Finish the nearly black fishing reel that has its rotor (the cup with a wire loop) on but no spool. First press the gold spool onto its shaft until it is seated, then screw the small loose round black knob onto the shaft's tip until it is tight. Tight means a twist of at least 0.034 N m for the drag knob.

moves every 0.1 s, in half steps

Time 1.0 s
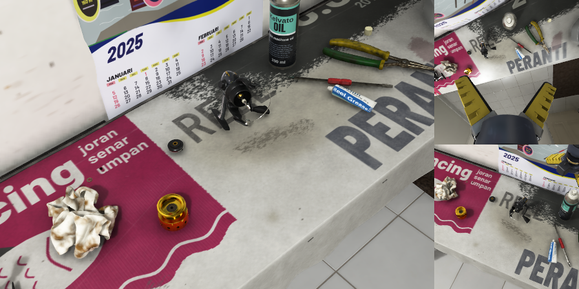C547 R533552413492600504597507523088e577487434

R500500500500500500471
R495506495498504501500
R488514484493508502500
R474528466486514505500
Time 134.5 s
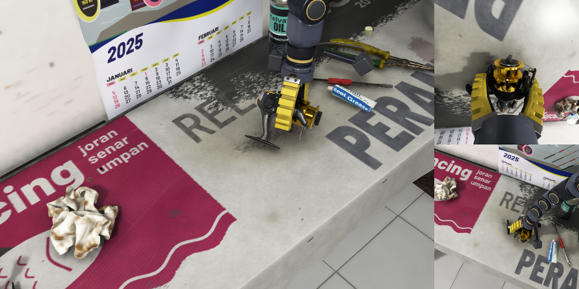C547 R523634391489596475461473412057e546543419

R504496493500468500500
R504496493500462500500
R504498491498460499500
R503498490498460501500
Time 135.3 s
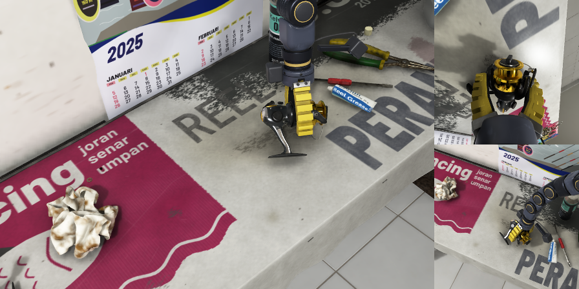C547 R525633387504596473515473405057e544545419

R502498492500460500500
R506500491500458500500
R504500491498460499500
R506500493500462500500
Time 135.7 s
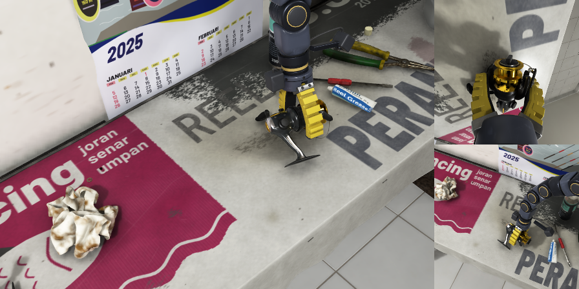C547 R526633385512596475543472414057e543547416

R504502493500464500500
R502502492498472499500
R501502496498484499500
R501502498500492500500
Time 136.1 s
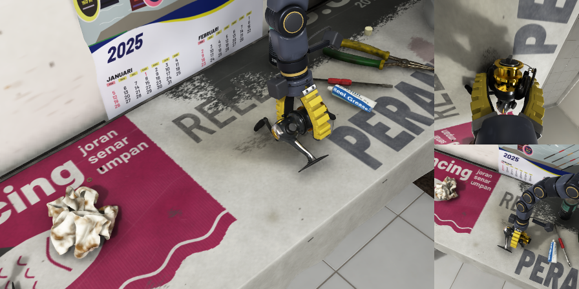C547 R526634384517596478560473425057e543548414

hold
R500500500
hold
R500500500499500498519
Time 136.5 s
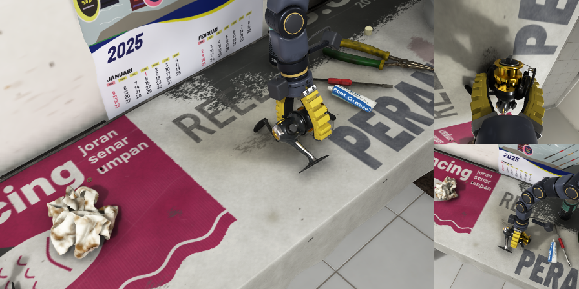C547 R526634384517596479561473426057e543549414

hold
R500502500500500500500
hold
R501500502
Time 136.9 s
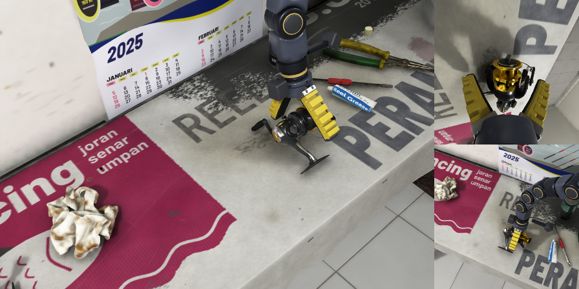C547 R526634384517596479561473426080e543549414

R499496502
R498494501
R497484503
R496470507
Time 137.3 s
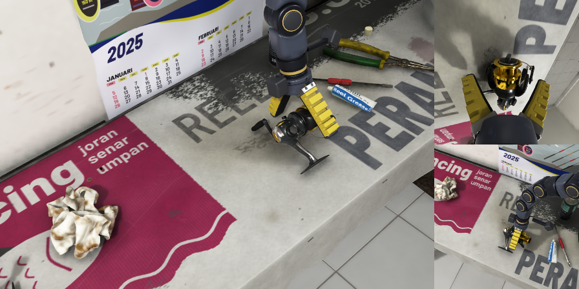C547 R526632385517596479561473426080e543547415

R492456508
R489448510
R491454510
R494466509
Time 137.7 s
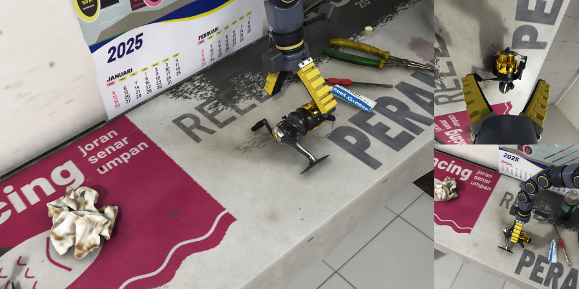C547 R524622387517596479561473426080e543540418

R495482503
R498494501
hold
R500500500
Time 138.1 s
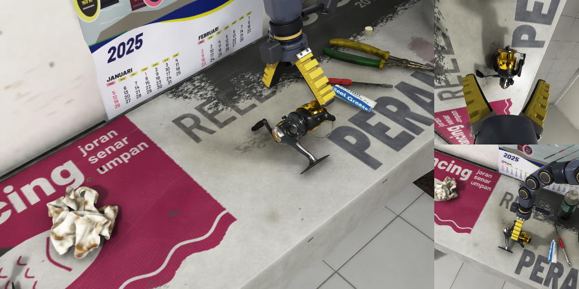C547 R524620387517596479561473426080e543538419

R501500498500500500460
R501498496501492502460
R504496493504482507460
R507494487509468515472
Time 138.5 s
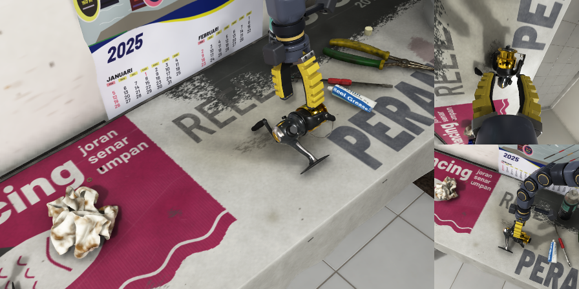C547 R524619386515597482569477431034e544537417

R509492482514454518500
R510490478515446522500
R510490476515444522500
R510490476515444522500
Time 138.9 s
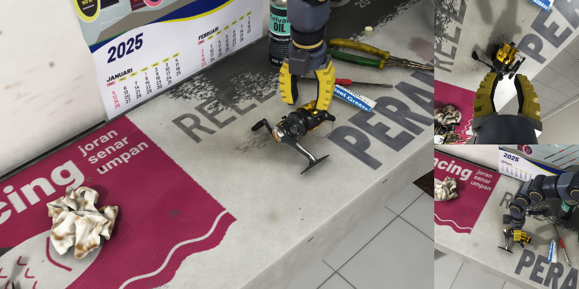C547 R527617381503600498593496463030e551534408

R510490476515444522500
R510494476517444521500
R510502476520444518500
R511510474525444515500
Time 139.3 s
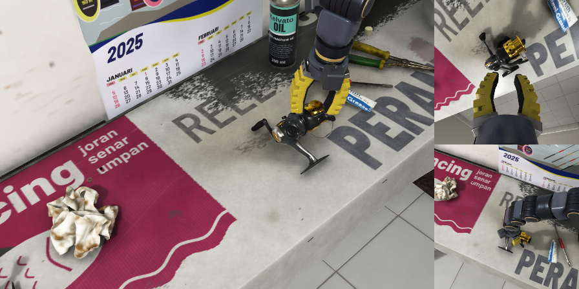C547 R529617376486599510599513506029e559534398

R511514472528446511500
R513518472529446509500
R513520474530446510500
R508522475527452509500
